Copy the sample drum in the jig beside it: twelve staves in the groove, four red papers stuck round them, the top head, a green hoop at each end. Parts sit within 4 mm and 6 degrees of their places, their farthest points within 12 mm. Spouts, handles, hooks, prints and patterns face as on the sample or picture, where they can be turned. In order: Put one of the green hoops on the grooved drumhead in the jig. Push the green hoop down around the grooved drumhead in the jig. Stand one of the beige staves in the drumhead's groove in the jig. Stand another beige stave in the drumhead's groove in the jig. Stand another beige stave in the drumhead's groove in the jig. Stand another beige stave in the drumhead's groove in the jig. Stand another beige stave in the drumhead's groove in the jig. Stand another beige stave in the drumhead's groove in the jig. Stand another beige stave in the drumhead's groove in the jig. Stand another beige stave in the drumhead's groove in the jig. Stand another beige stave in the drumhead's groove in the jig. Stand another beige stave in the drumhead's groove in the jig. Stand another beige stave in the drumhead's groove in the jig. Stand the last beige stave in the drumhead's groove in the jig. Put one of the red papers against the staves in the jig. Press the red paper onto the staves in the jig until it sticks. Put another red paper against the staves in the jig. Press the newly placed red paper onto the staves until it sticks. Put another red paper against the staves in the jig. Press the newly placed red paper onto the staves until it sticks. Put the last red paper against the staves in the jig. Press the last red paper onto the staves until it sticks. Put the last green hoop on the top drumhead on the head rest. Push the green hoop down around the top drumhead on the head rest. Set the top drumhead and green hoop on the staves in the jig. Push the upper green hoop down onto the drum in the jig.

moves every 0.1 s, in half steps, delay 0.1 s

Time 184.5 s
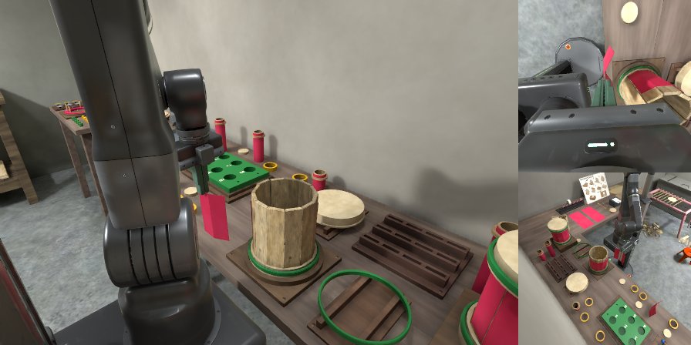C527 R467590393503600504575496566000e461466327

R607520445499500498500
R599522459
R574528475
R543528487
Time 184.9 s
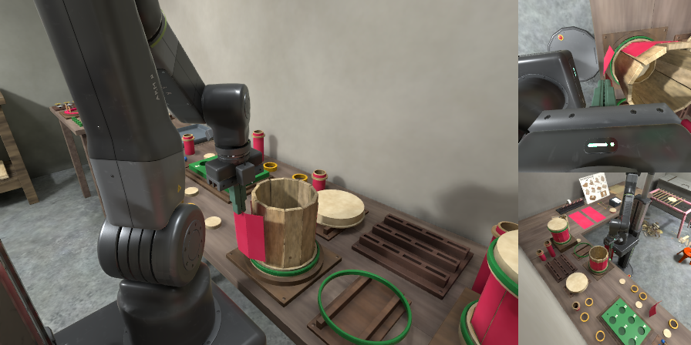C527 R488595381503600504576495565000e458466325

R520516495
R506504500
hold
hold
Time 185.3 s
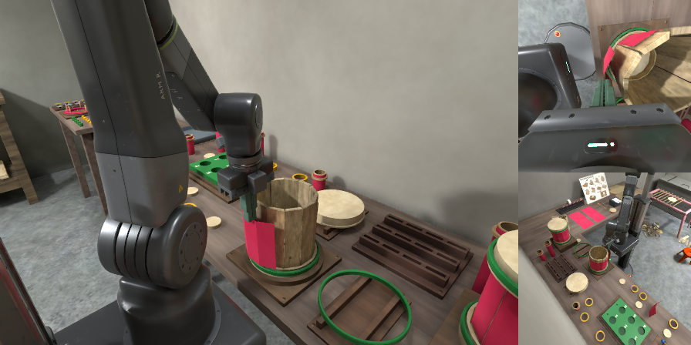C527 R492598380504600504576495565000e458466331

hold
hold
R501500502
R501500504
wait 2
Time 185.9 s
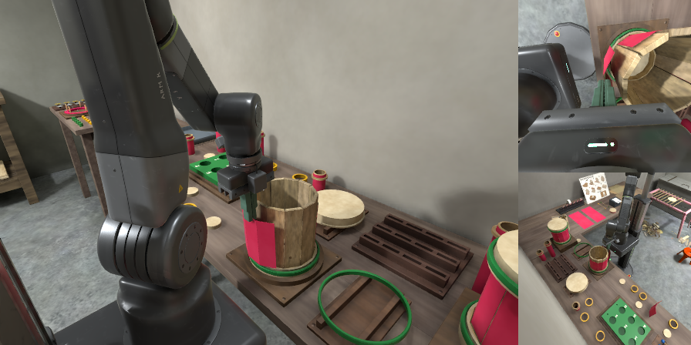C527 R492598381504600503575495565000e459466332

hold
R510504503
R517508507
R516510511499502502500
R510508509
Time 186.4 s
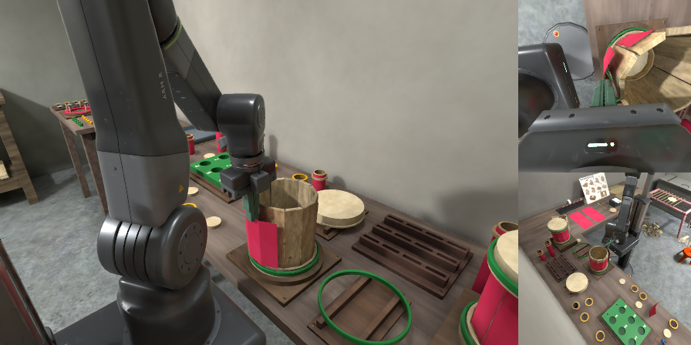C527 R494599381504600503575495565000e460466335

R507506506
R501504502
R500504500
hold
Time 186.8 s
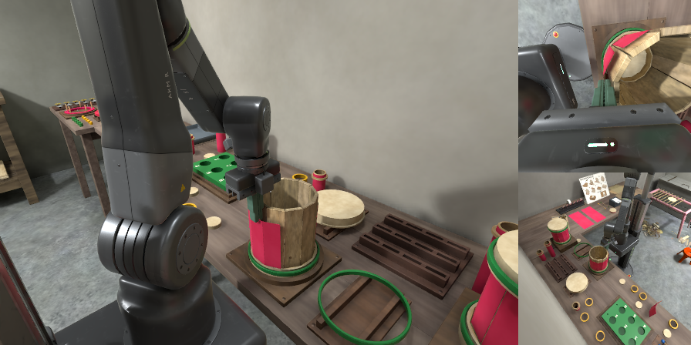C527 R495600383503600503576496565000e461466339

hold
hold
hold
hold
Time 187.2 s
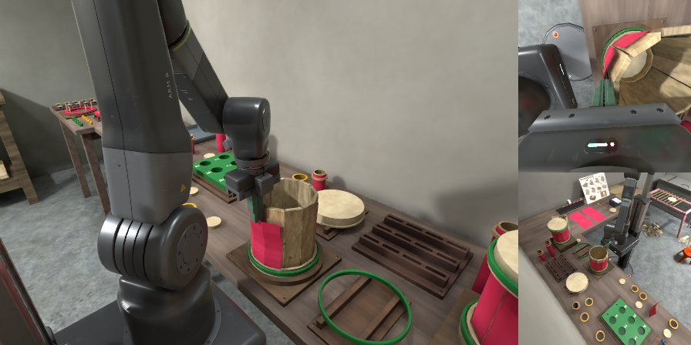C527 R495600383503600503576496565000e461466339

R501500498
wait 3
R500500500500500500510
R500500500500500500507
hold
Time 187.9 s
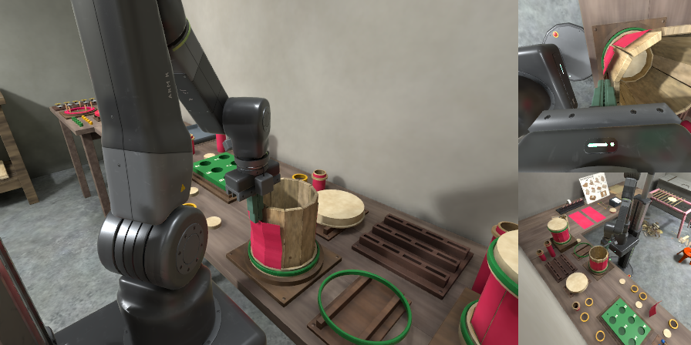C527 R495600383503600503576496565000e461466339

hold
R500500500
hold
hold
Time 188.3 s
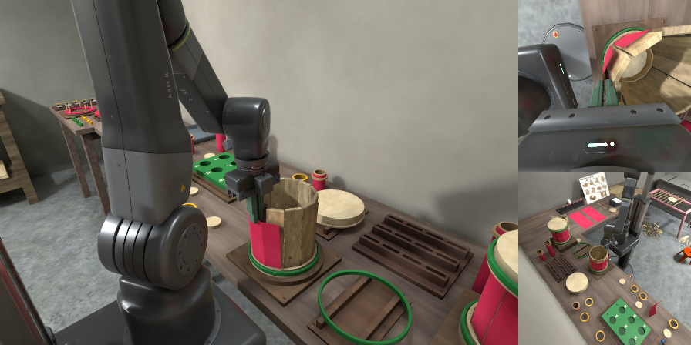C527 R495600383503600503576496565004e461466339

hold
hold
R504500501508500488500
R505500504516500480500
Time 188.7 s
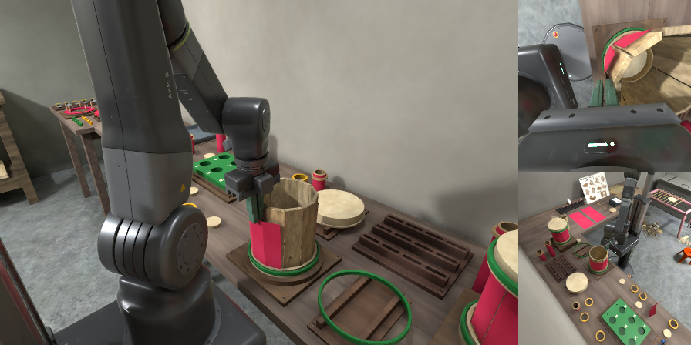C527 R495600383503600503576496565004e461466339

R501496502515500485500
R502494501505500495500
R502492501
R497490497498500501500
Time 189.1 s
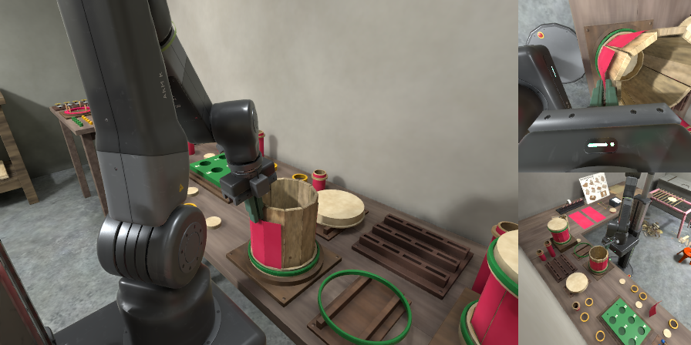C527 R496600383513598511575483564004e459466334

R480494484493500509500
R465504471487500515500
R470518475490500512500
R487530488
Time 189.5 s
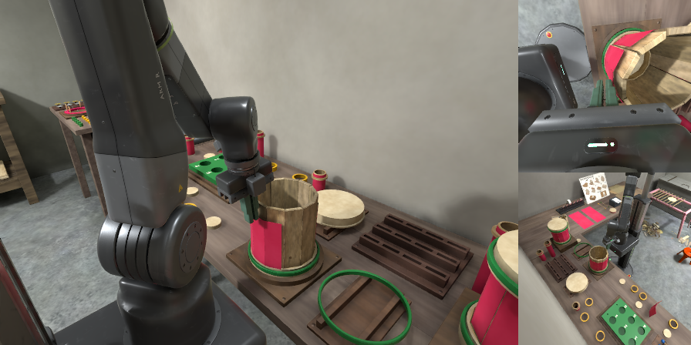C527 R492599380507600506576490565004e458466331

R503528503
R515516513
R517506515
R514502510
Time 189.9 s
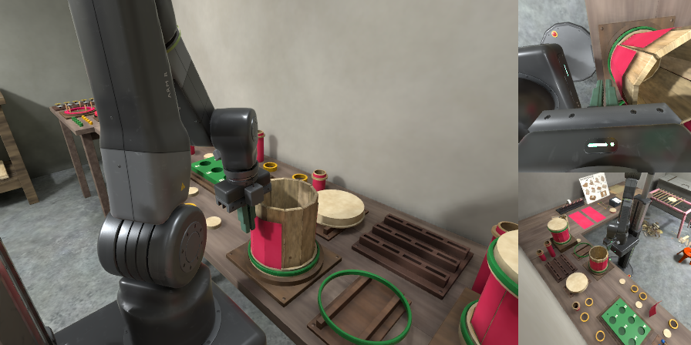C527 R491604380505600505576493565004e461466339

R507500504
hold
R500500500
hold
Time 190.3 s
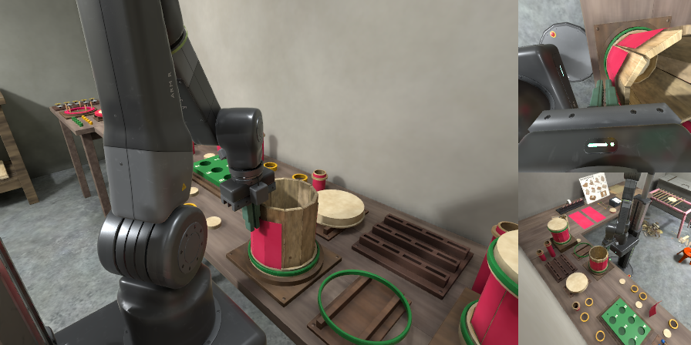C527 R493604381505600505576493565004e462466342

R500498500
R499484498498500501500
R497466497
R498438499
R503420503498498501500
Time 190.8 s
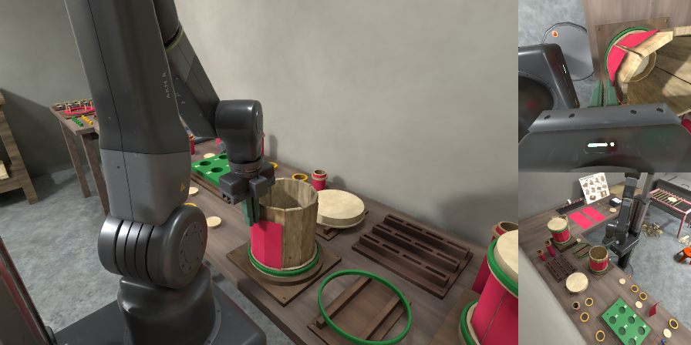C527 R493599381505600504576494565004e460466336

R503444503
R503482503499500502500
R501500502
hold
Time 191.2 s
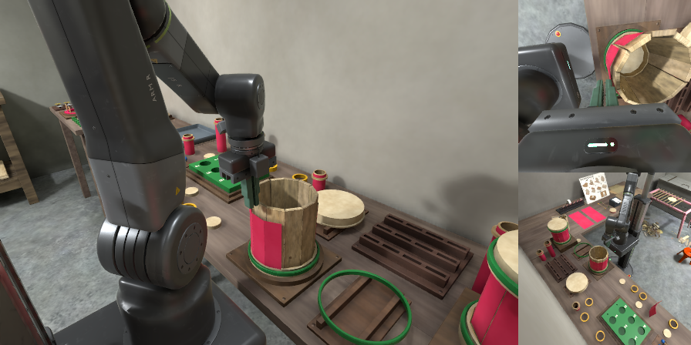C527 R493590381504600503576495565004e456466324

R500500500500500500527
R507500506498500501500
R515500513497500503500
R520498516495500505500
R520502516495500505500
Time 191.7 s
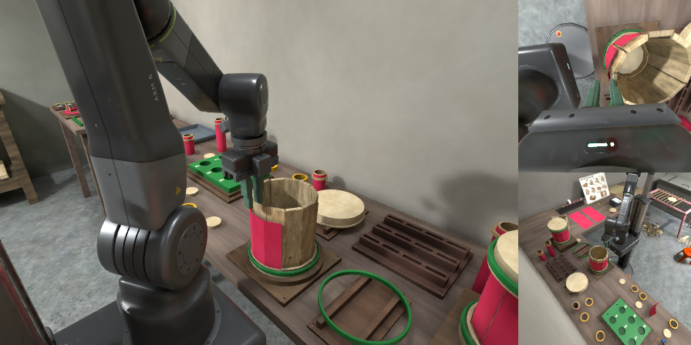C527 R494590383502600502576497565027e457466327

R512522510
R503544503
R500556500
R500560500
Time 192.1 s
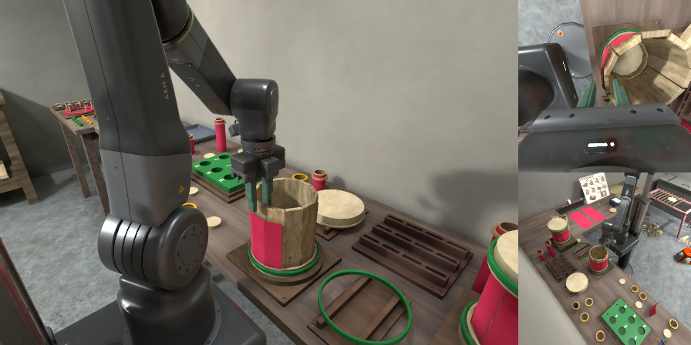C527 R497594385500600500576500565031e461466337

R504562501
R507558504
R505536504
hold
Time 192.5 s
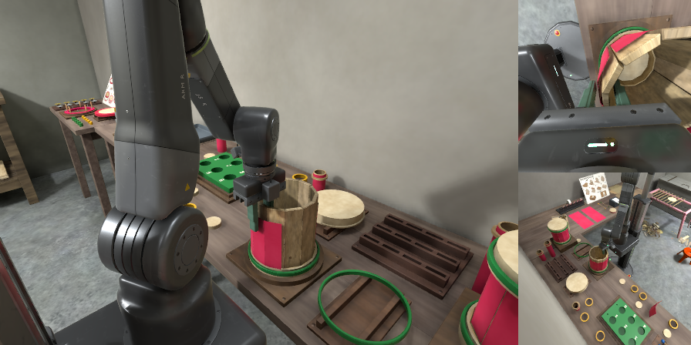C527 R498608385500600499576500565031e467468354

hold
hold
R500500500499500502477
R500500500
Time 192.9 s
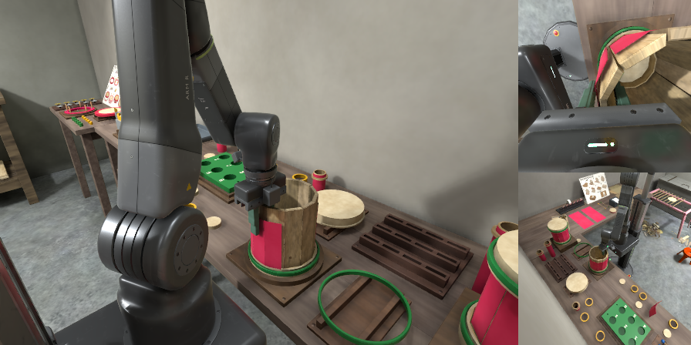C527 R498609386500600500576500565031e468468356

hold
hold
hold
R501498498501500498500
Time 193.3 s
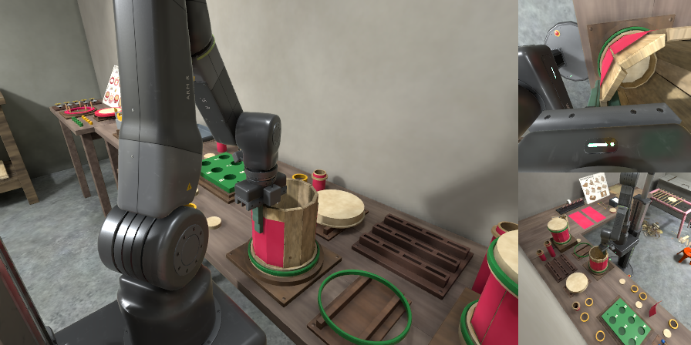C527 R498609386499600499576501565009e468468356

hold
R500500500503500497500
R501500502505500495500
R503500503505500495500
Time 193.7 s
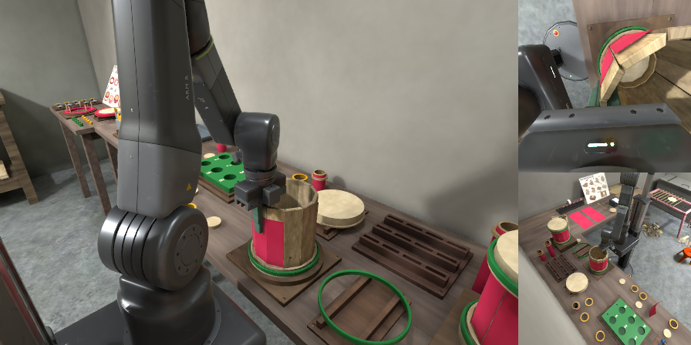C527 R498609386501600500576499565009e468468355

R503500503505500495500
hold
hold
hold
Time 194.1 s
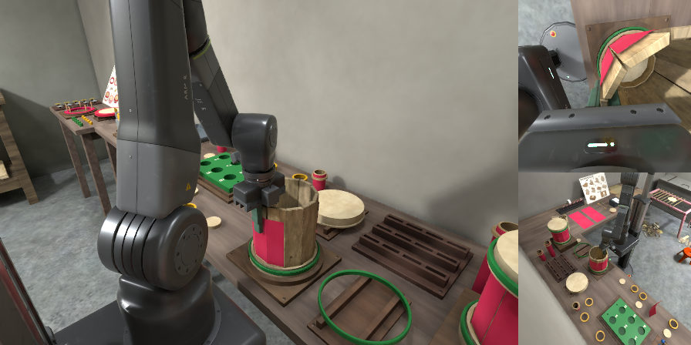C527 R498609386502600502576497565009e467468355

hold
R503500503504500495510
hold
hold
hold
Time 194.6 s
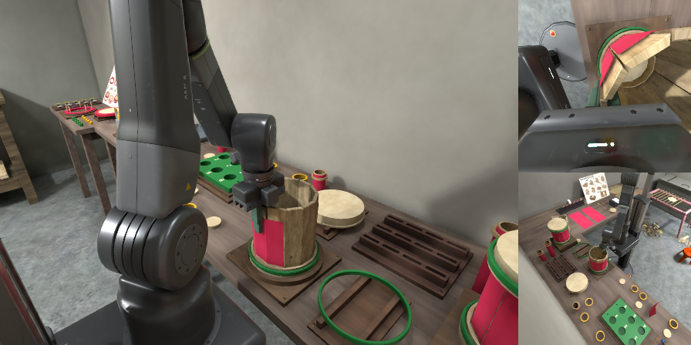C527 R498609386503600502576497565009e467468355

hold
R501498498
R501494498500500500500
R499486498499500504500
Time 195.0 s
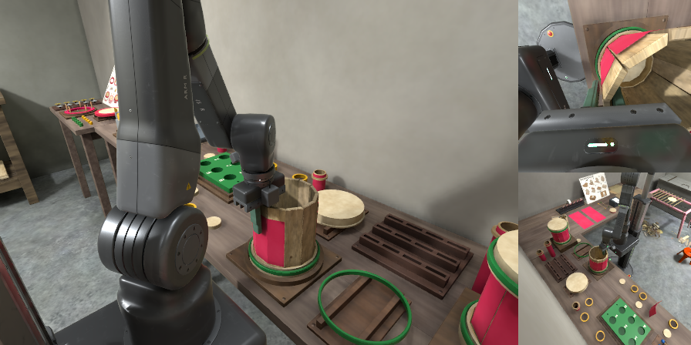C527 R498609386504600503576495565019e467468354

R499468498496500505500
R499446498495500505500
R497426497496500505500
R496406501
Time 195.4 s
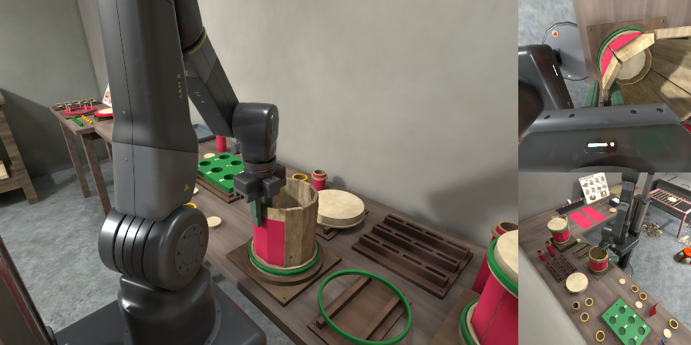C527 R498602386501600501576499565019e464467346

R490408512500494500500
R477430529498486499500
R459464555498476499500
R440496579500464500500
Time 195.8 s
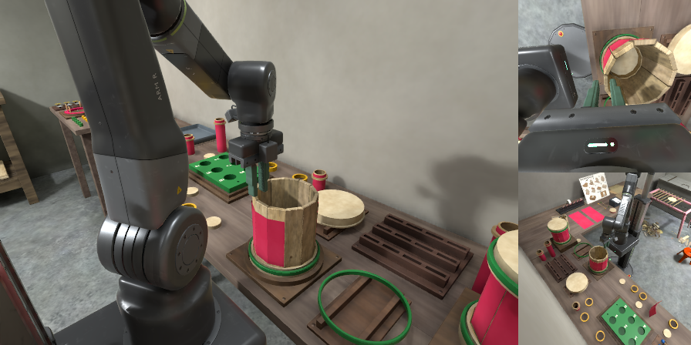C527 R495584388500600500573500569019e458466329

R428516594499456502500
R421522602499454502500
R419524604499452502500
R419526604501452502500
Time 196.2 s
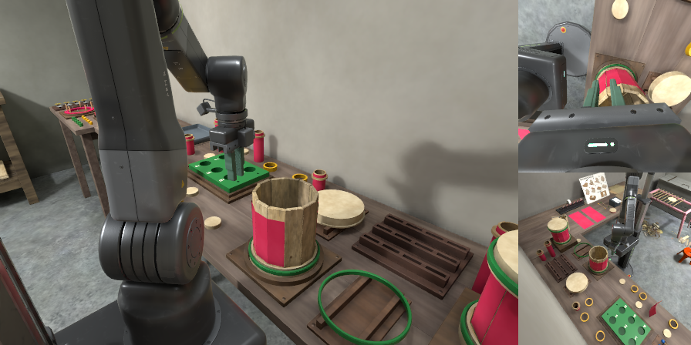C527 R481585408501600499549500587019e460466341

R418526606501452502500
R418526606502452501500
R419526604502452501500
R419526604501450502500
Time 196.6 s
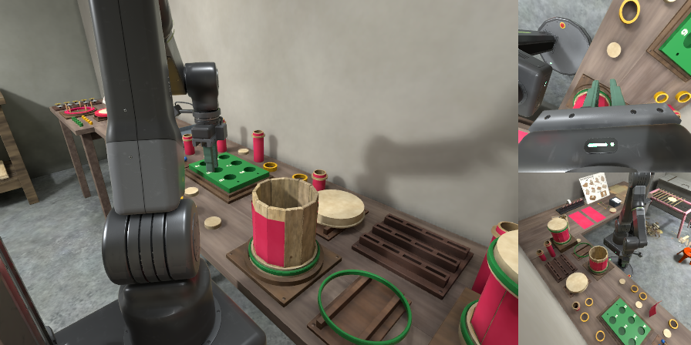C527 R463590430501600499515501599019e455470362

R419526604501450502500
R419526604501452502500
R419524604502452501500
R420524604502452501500
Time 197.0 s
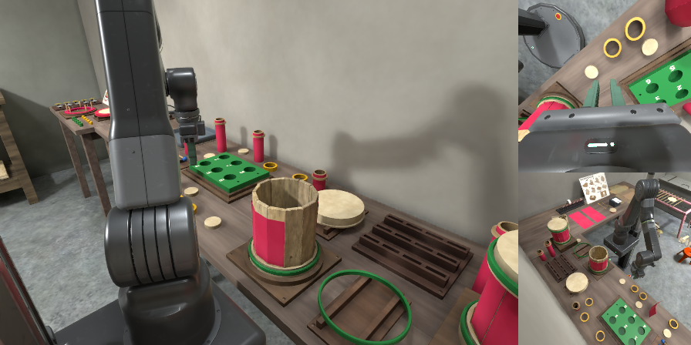C527 R445596453500600499478501598019e447478382

R420526604499452502500
R420526604499452502500
R421526602502452501500
R423524597502454501500
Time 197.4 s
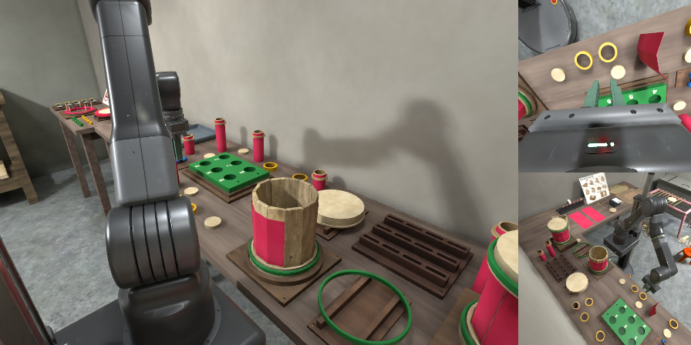C527 R427601476500600499445501584019e436491399

R435520583501460502500
R450516565501470502500
R472508540502480501500
R487502515
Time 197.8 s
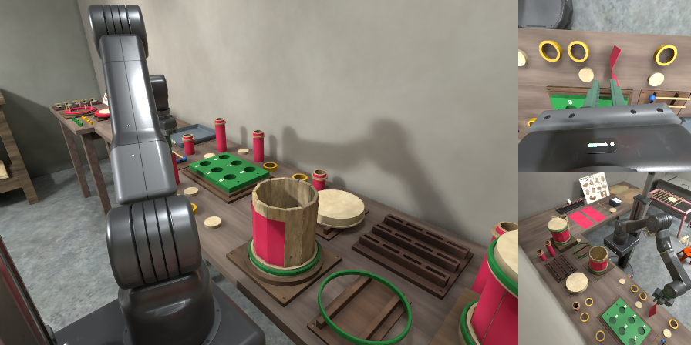C527 R413606494500600499423501564019e428506412

hold
hold
hold
hold
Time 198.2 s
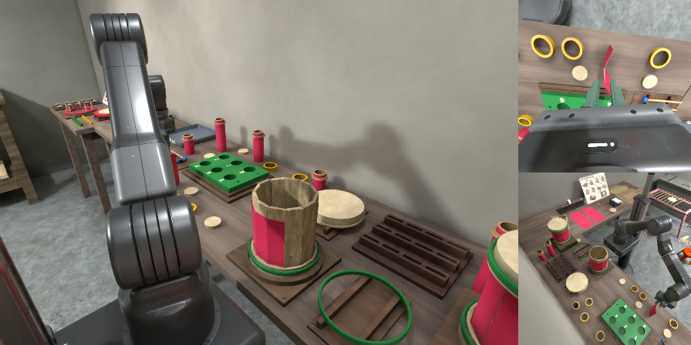C527 R411606496500600499421500561019e427508413

hold
R503498497
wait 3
R499512496500502500500
R498526493500506500500
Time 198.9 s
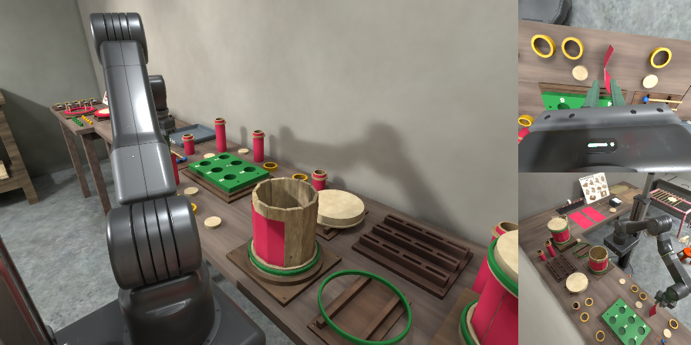C527 R411606496500600500421500561019e427508413

R497528495
R499522496
R501512498
hold
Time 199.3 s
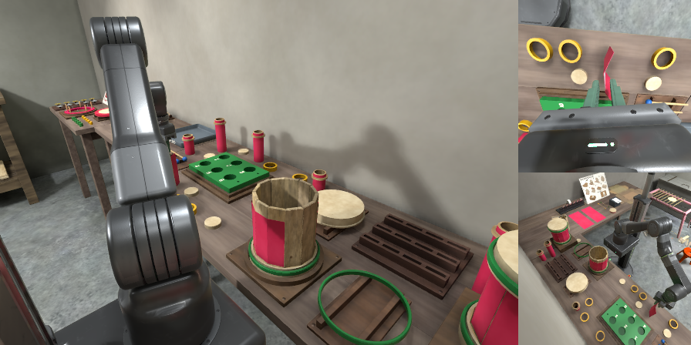C527 R411611495500600499422501563019e426510414

hold
hold
R501498496502500501481
hold
R501498498
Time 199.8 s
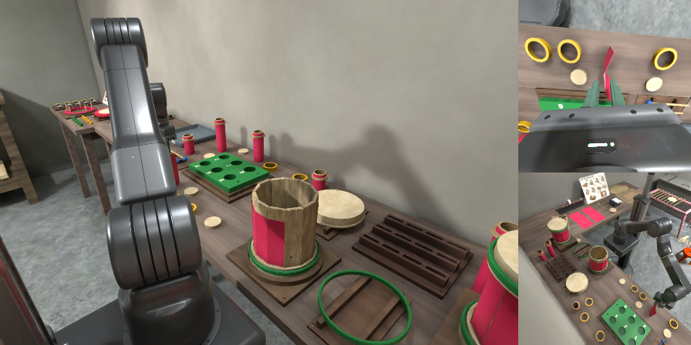C527 R411612495500600500422500563019e426510414

hold
hold
hold
R501496498
R501488498
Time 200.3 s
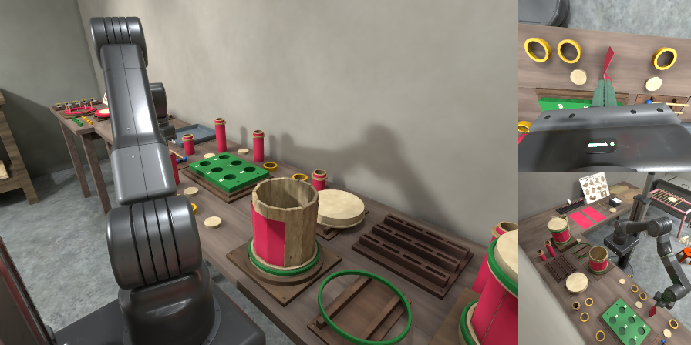C527 R411612495500600500422500563000e426510414

R501468498
R501442498
R509418492
R521400479
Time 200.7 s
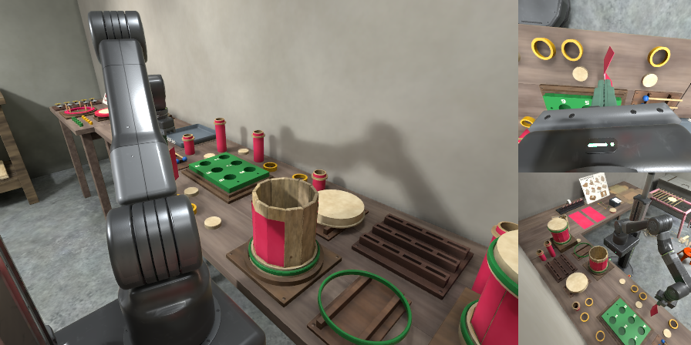C527 R411603495500600500422500563000e427507412

R539398459499502502500
R559412438
R576430424500504500500
R582444417500504500500
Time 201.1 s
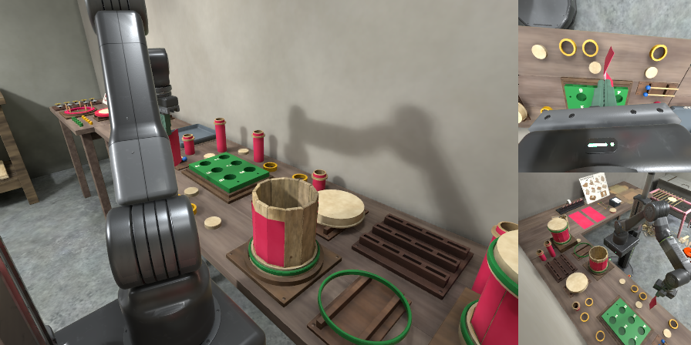C527 R421583485499600500423499564000e434493401

R585456414500504500500
R588466411500504500500
R590470409500504500500
R590470409500504500500
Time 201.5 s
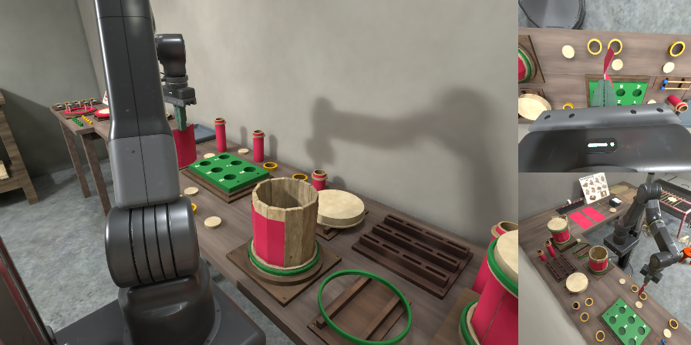C527 R439574467498600501425498566000e445479384

R588470411500504500500
R588470409
R590470409500504500500
R590470409500504500500
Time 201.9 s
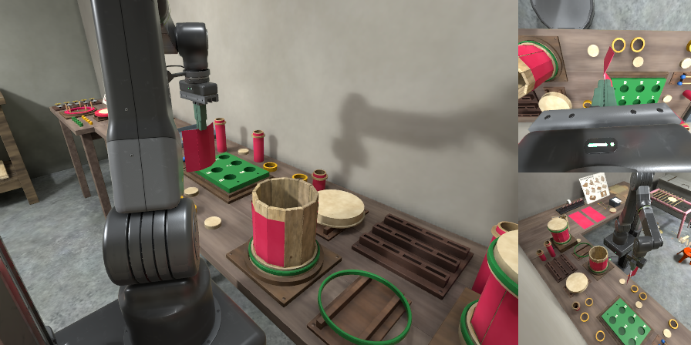C527 R459568447498600502427497568000e454470365

R590470411498504499500
R590470411498504499500
R590470411500504500500
R590470409500504500500
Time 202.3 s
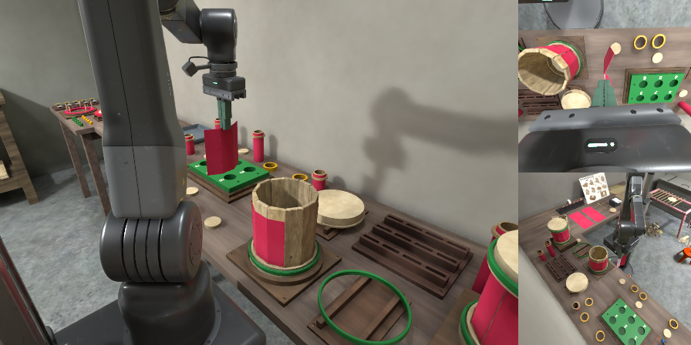C527 R478562428497600502429496570000e459466347

R590470409500504500500
R590470411500504500500
R590472411498504499500
R590472411499504498500
